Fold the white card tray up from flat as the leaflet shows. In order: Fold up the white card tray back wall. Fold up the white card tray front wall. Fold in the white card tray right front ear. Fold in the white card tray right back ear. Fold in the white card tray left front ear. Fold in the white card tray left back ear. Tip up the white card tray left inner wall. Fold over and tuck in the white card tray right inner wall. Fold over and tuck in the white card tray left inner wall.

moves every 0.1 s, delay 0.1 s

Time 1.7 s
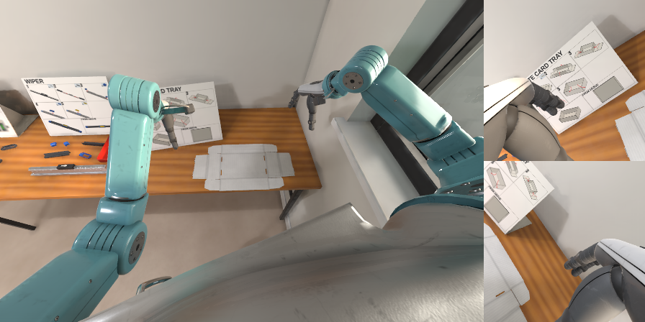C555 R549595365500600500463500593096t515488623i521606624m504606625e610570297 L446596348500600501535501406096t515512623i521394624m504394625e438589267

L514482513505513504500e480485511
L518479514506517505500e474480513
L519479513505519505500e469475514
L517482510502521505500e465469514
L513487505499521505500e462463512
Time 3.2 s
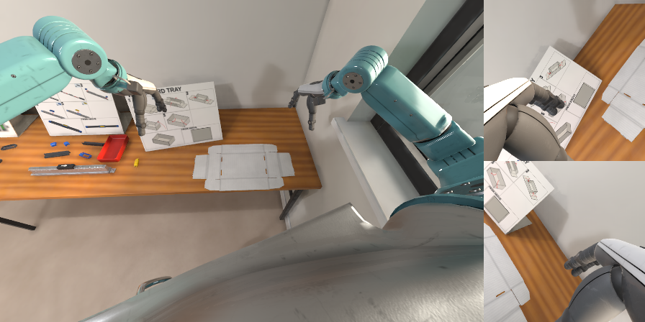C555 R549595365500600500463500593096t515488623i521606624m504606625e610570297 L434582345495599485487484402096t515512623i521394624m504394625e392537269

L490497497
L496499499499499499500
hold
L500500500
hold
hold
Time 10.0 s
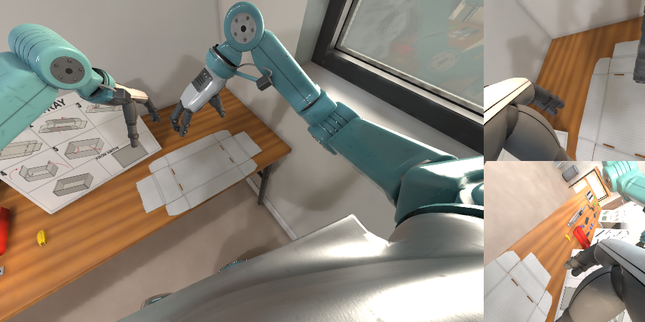C555 R475576335486597520417500445096t515488623i521606624m504606625e553572323 L435583336498598482489482402096t515512623i521394624m504394625e392552264

R500521500e501522506 L500521500e498529504
R500522500e501522506 L500521500e498530504
R500520500e501522506 L500520500e499530505
R500515499501500500500e500519508 L501516500e499527506
R500510499e500513507 L501510500e500521505
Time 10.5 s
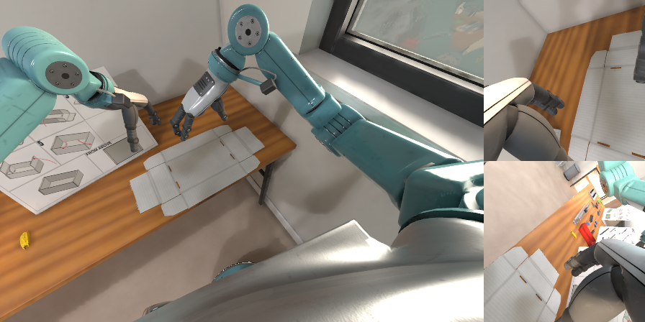C555 R476576331486597520417500445096t515488623i521606624m504606625e555571323 L437583332498598482489482402096t515512623i521394624m504394625e393556262

Re501505504 L500503500501500500500e501513503
L500500499
hold
R500501500
hold
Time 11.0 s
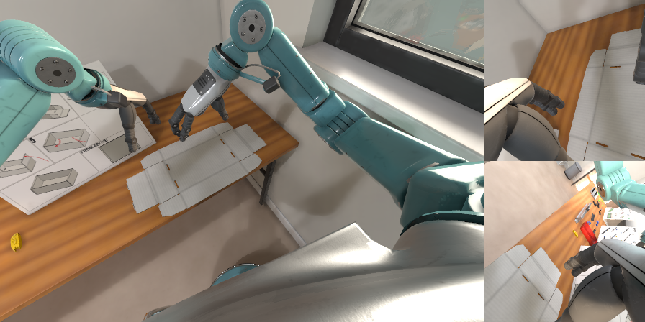C555 R477574330486597521417500445096t515488623i521606624m504606625e556569323 L438580330498599483489483402096t515512623i521394624m504394625e394556262

hold
hold
Li499500500m500513500
Li497500500m500539491
Li495500500m501556468
Li495500500m502544454
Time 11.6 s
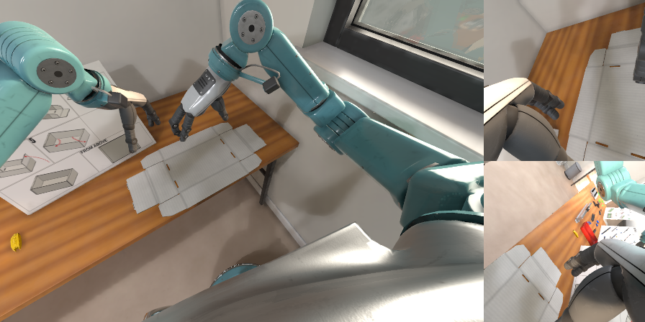C555 R477574330486597521417500445096t515488623i521606624m504606625e556569323 L438581330498598483489483402094t515512623i520394624m504412624e394556262

Lm502521461
hold
hold
hold
hold
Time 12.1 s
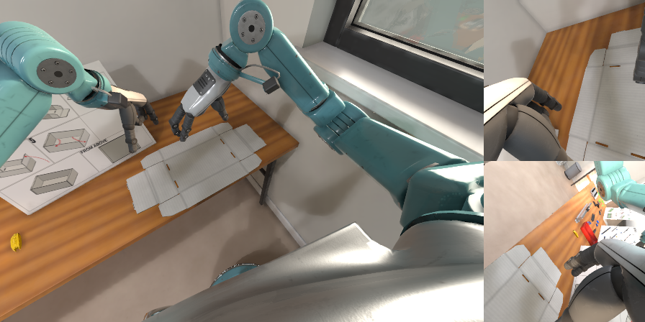C555 R477574330486597521417500445096t515488623i521606624m504606625e556569323 L438581330498598483489483402072t515512623i515395624m506457575e394556262

hold
Ri499500500m500490500
Ri497500500m500466493
Ri495500500m501446471
Ri495500500m502453457
Rm502475463
hold
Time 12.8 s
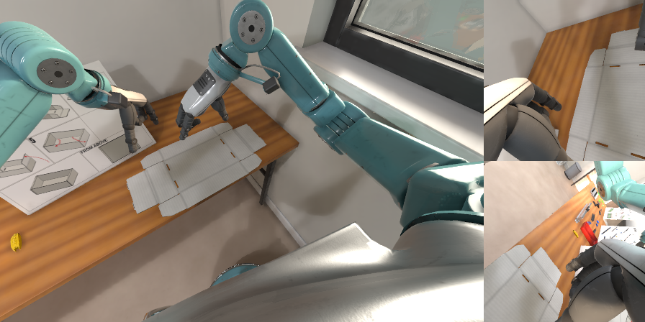C555 R477574330486597521417500445073t515488623i516605624m505547589e556569323 L438581330498598483489483402072t515512623i515395624m506457575e394556262

Rm500498493
Rm500500495
Rm500500496
hold
hold
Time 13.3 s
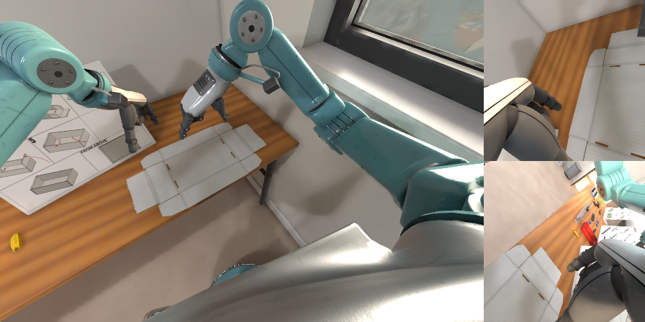C555 R477574330486597521417500445072t515488623i515605624m506544575e556569323 L438581330498598483489483402072t515512623i515395624m506457575e394556262

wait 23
Re496504498
Re488512494
Re481517490
Re478518488
Re482513490
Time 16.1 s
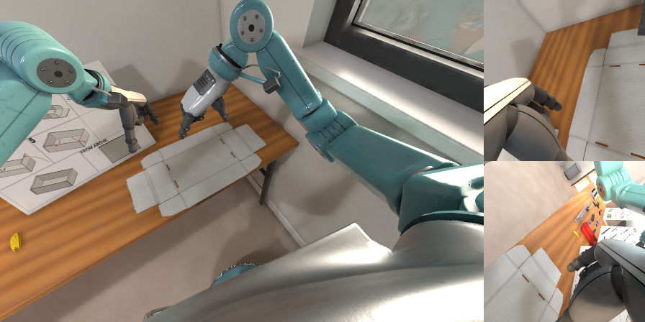C555 R477574330486597521417500444072t515488623i515605624m506544574e552573320 L438581330498598483489483402072t515512623i515395624m506457575e394556262

hold
hold
hold
hold
R501517496498500499500t500502501i500492502e511505498 L494514512t500498501i500508502
R502534491496500498500t500507502i500487502e522508496 L489528524t500493502i500513502
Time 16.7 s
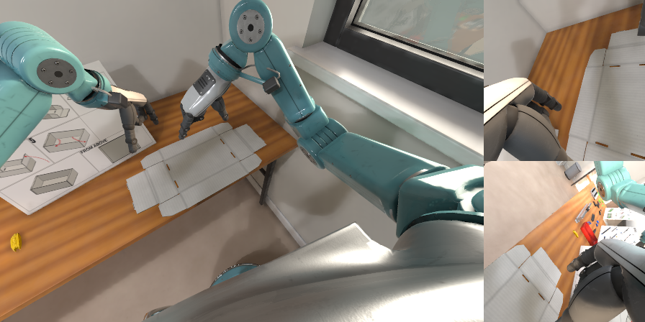C555 R477576329487597520417500445070t515488623i515603624m506544574e549577318 L437583332498599483489483402070t515512623i515397624m506457574e394556262

R503542489495500497500t500512501i500491501e525511494 L486536530t500488501i500516497
R503542489495500497500t500512501i500495500e518514491 L486535530t500488501i500512494
R502542489495500497500t500509500i500496500 L486536529t500491500i500510486
R502542490495500497500i500496499 L486536529i501509486
R502542491495500497500t500495499i500496500 L486536529t500497496i500503492
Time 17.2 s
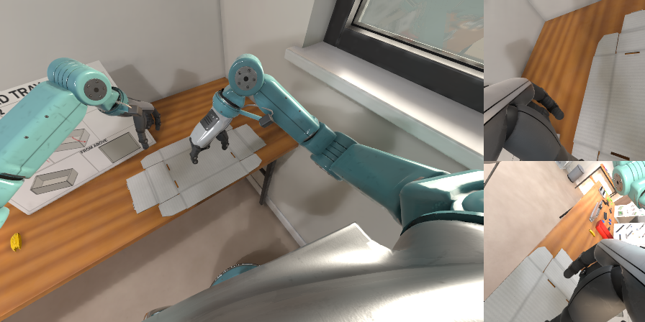C555 R478598323493599511417500445048t515503625i515590625m506544574e558585312 L430601347498598482489482402043t515497625i516420612m506457574e401561266

R502542492495500497500t500507501i500488500m500500498 L487538526t500494492i500502496
R502543495495500497500t500501499i500500501m501500500 L490541520t500489483i500501498
R501541498495500497500t500507500i500495500m500500499 L493543513t501490492i501503498
R500534499496500497500t500511500i501490499m500500497 L496537508t500494503i501507498m500500497
R499525500496500497500t500498499i500505499m500500501 L497528504t500503501i500499500m499500500
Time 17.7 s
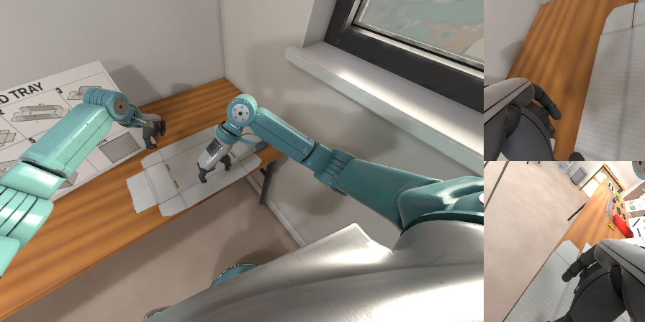C555 R479619320498600502417500445038t515509625i515580625m506544573e559591306 L425622356498598482489482402029t516484615i516425607m506457574e410566270

R499513501 L499515502t500500495i500499500m500500501
R500504500499500499500m500500502 Lt499495494i500502499m500500499
Lt499502497i500498501m500500501
Lt500502500i500499501m500500501
Lt500501496i499497500m500500501
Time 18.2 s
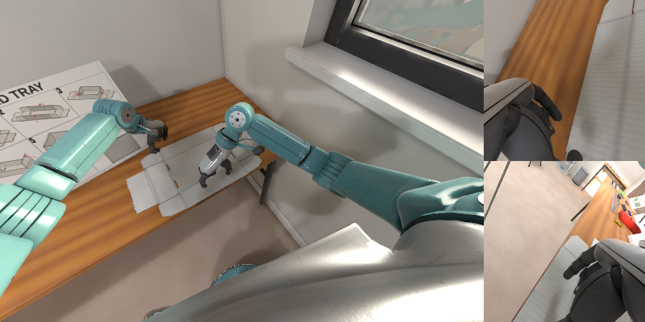C555 R479623320500600500417500445048t515504624i515590625m506544574e558592306 L425625357498598483489483402030t515485611i516424608m506457574e412567270

R500503500 L500502500i500499500
R500509500 L500505500t500499497i500499500
R500513500 L500507500
R500513500 L500506500
R500509500 L500503500
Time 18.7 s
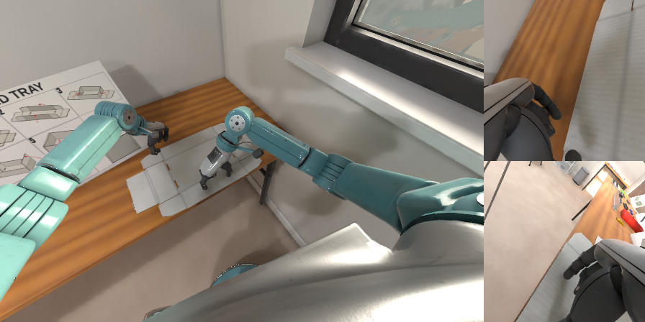C555 R479626320500600500417500445048t515504624i515590625m506544574e559592305 L425627357498598483489483402029t516484607i516423607m506457574e412568270

L500501500
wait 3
R500505500
R500506500
R501508500
hold
R501509500
Ri499502500
Rt499501501
hold
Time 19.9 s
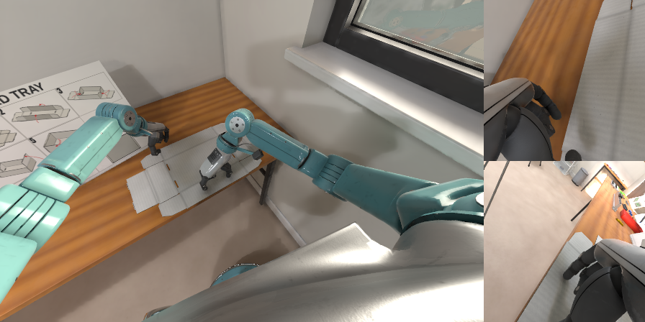C555 R479627320499600500417499444048t515503624i515589625m506544574e558593305 L425628357498598483489483402029t516484607i516422607m506457574e413568271

R501510501t499502501i499503500
Ri500504500
Rt499502500
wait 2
R501510500 L499506501
Ri499504500 L499511501
L500511500
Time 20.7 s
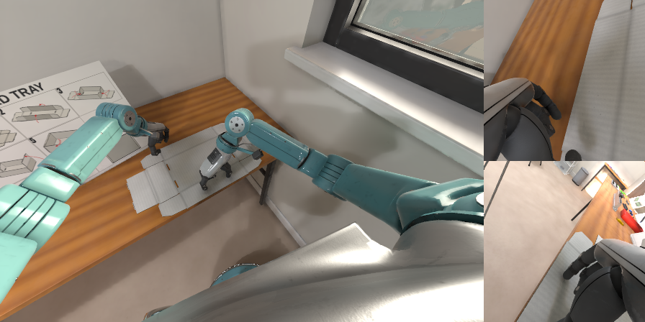C555 R479627321499600500417500444048t516503624i515589625m506544574e558593305 L424629357498598483489483402029t516484607i516422607m506457574e413569271

Rt498502499i499505499 L501506499
L502503497
R501509500 L503502495
L503502495
Rt499502500 L503502495
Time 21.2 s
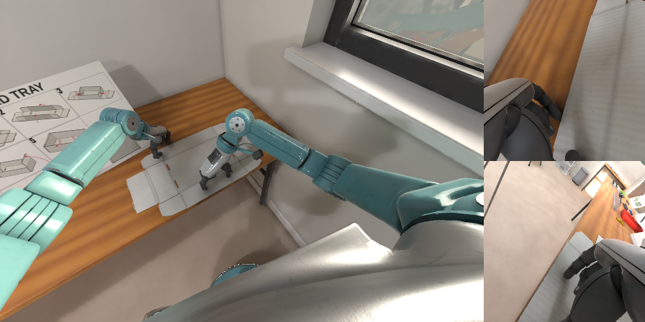C555 R479627321500600500417500445048t515504623i515590624m506544574e558593305 L425631355498599483489483402029t516484607i516423607m506457574e412570270

hold
L503502497499501500500
L503500498
L503497498i500504500
Ri500504501 L503492499i501505500
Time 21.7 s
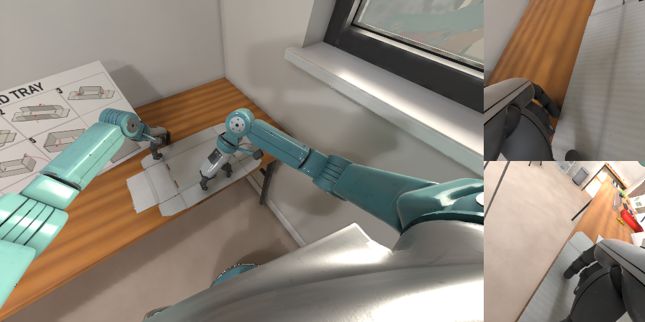C555 R479627321500600500417500444048t515504623i515590624m506544574e559593305 L426630354498599483490483402032t516484607i515418608m506457574e411571268

Ri499504501 L503486499i501507499
L504480498
Rt499501501 L505475496i501508498e489490499
Ri499504499 L506470494i501509498
Rt498501501 L508467492
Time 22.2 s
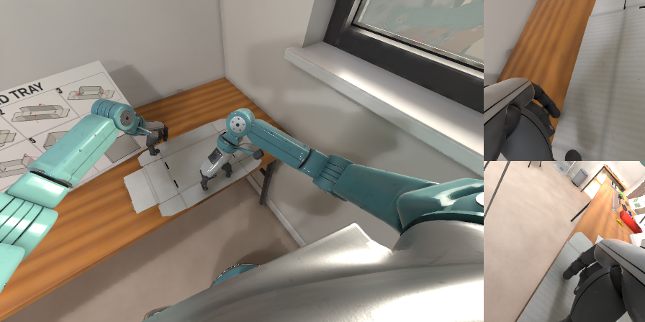C555 R479627320499600500417499444048t516504624i515590626m506544574e559593305 L426621353497599483490483402031t516484607i515418609m506457574e406567268

L510464488i501509497
Rt497501500 L513461484i502510497
L516460479
Rt497501500i499502500 L519462475
L521465471i501509499
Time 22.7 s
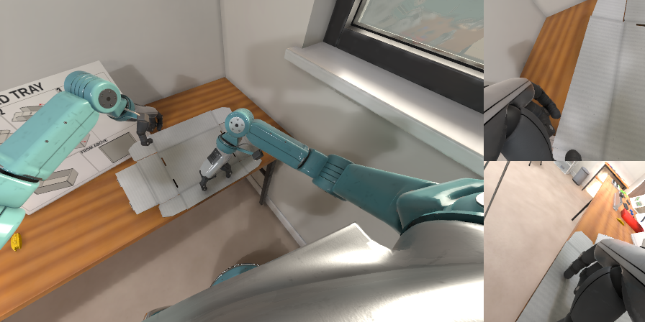C555 R479627320500600500417500445048t515504624i515591625m506544574e559593305 L431600346498599484490484402030t516484607i516422607m506457574e400562265

L522468470
Ri500501500 L522474469e491492496
L519481471i500504500
L512491481i500502501
L503500494i500501502
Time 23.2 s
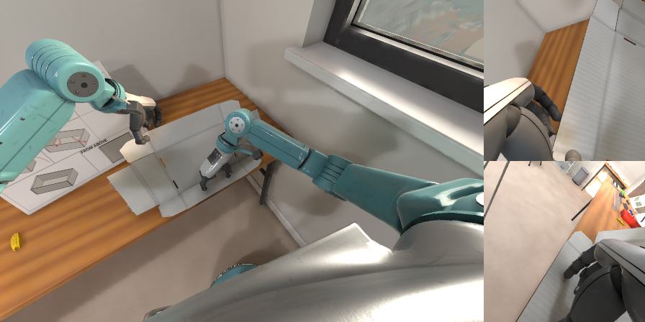C555 R479627320500600500417500445048t515504624i515591625m506544574e558593305 L441585332498599484489484402027t516484607i517427605m506457574e396558263

Ri500500499 L493511512i500499502
L484520526i500499501
L479527533i500498501
Ri500499501 L478531534i499498500
L478534534i499498500
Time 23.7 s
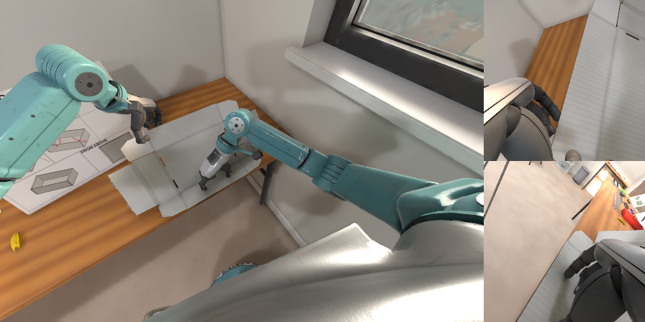C555 R479627320500600501417501445049t515503624i515591624m506544574e558593305 L435593341498598482489482402028t516484607i516425608m506457574e399560266

L479537533t500501501i499497501
L481541529499496500500t499505505i499496505
Rt498502500 L485544523497493501500i499494506
Ri500498501 L491543514496494501500
L496540507496498501500t500501502
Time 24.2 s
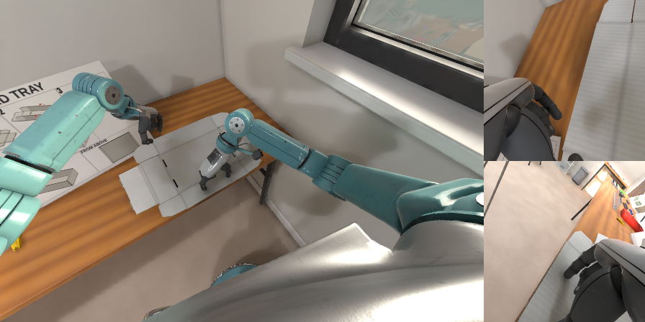C555 R479627320500600500417500445049t515503624i515591625m506544574e558593305 L426613355499598478495478403036t515488611i515418613m506457574e410563272

Ri500498500 L498534503497500501500
L500528502496500501500
L502518500496500500500
Ri501498500 L503509498496500500500
Ri501497500 L503502496496500501500
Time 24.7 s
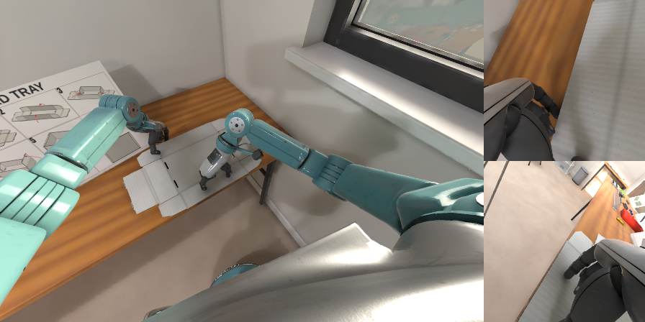C555 R479627320500600500417500445049t514503624i514591624m506544574e558593305 L426627355499596471496471405037t515489613i515417614m506457574e419564275

L504500494495500501500
Ri501497501 L505499494496500500500
R502509501t498503500 L505499495497500500500
Ri501496501 L503500496
hold
